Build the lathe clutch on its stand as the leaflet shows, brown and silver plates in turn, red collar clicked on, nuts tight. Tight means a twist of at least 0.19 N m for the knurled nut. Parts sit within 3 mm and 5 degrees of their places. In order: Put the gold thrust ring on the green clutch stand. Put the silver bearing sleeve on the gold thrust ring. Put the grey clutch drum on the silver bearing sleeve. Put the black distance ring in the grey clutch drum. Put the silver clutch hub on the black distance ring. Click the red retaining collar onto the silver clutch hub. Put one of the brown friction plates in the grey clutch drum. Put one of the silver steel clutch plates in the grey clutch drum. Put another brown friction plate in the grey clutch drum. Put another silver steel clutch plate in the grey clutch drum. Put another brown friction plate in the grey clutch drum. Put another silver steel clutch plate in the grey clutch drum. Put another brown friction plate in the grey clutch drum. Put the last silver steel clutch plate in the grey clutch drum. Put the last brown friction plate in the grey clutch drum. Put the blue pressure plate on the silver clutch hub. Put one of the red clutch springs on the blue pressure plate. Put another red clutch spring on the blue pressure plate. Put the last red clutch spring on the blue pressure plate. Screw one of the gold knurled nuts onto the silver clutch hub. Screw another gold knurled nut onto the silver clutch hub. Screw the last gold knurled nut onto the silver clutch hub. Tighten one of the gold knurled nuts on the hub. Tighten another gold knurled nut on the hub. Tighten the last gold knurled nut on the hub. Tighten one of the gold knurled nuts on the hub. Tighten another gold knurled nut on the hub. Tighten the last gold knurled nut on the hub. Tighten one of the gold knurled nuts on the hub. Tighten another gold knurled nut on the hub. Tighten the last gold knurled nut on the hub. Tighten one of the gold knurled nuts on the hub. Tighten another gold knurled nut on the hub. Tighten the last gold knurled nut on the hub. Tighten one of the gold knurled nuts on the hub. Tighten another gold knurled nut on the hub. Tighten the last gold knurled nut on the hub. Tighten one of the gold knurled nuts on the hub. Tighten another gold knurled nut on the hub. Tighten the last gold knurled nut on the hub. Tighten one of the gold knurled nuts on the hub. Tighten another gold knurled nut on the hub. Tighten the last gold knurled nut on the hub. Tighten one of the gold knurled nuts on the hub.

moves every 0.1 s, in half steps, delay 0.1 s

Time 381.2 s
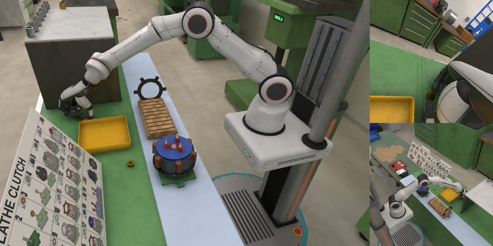C536 R388666480500600500402500521019t524538654i524595656m509562605r486557594l470556585e512555468

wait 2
Rt500505500i500496500
Ri500495500
Ri500495500
Rt500502500i500495500
Ri500495500
Rt500502500i501495500
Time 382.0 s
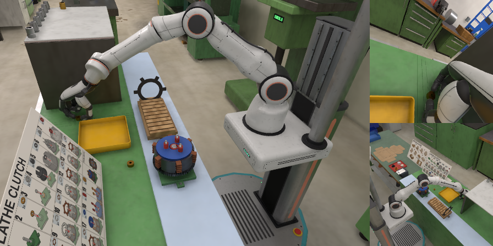C536 R388666480500600500402501521011t524543655i525590657m509562605r486557594l470556585e512555468

Rt500503500i501495500
Rt500499500i500499500
Rt500502498i500498498m500500498r500501498l500500498
R502502499t500503498i500497498m500500495r500500496l501500496
Rr500500496
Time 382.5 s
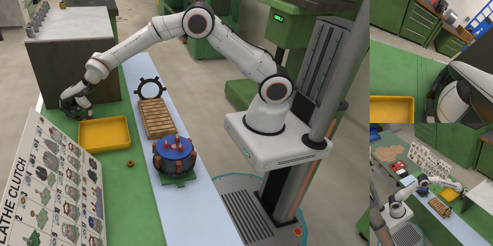C536 R388666480501600500402501521009t524544654i525587657m509562604r486557593l470556584e512555468

Rt501504499i501496499m500500495r500500496l501501496
Rm500500496r500500496l501501496
R503500501m500500496r500500496
Rm500500496r500501496l500501497
R502502499m500500496r500501496l500501497
